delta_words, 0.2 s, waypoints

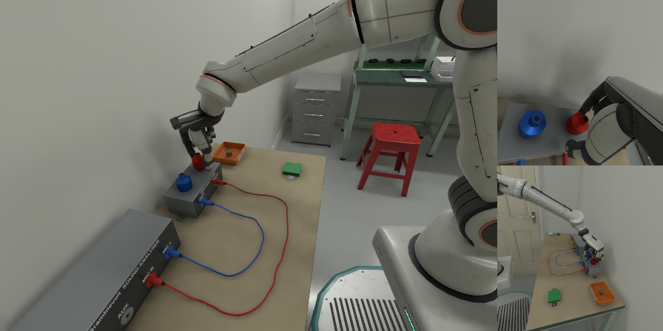R -176 409 596, 0 100 1, -66 -1 75, 35, tips 21 29 176, 21 109 178, 9 63 96, -14 58 86, -31 58 77. Base. Camera 521, -4 59 80, 100 6 0

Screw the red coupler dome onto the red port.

R right 5 away 2 tipaway 0 close 3t500499500i501493499m500499508r500500503l501498506 B500500500
